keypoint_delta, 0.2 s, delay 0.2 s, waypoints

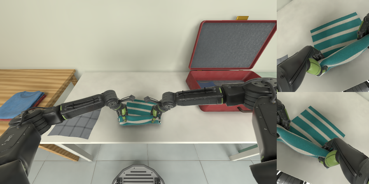R 92 579 310, -20 88 -42, 1 43 90, 14, tips 16 33 124, 22 62 125, 4 63 124, -13 61 122, -27 61 110. L -82 577 319, 19 89 -42, -1 -43 -90, 17, tips 15 -30 125, 21 -62 126, 4 -61 125, -13 -62 122, -28 -64 109. Base. Head 0 46. Camera 624, 0 72 69, 100 0 0

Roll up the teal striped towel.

R500517538500468464500464432t499506498i499497499m500499500r500498499l500498500 L500516537500469466500467434t499493498i500502499m500501501r500500500l500500500 B499500500 E500499
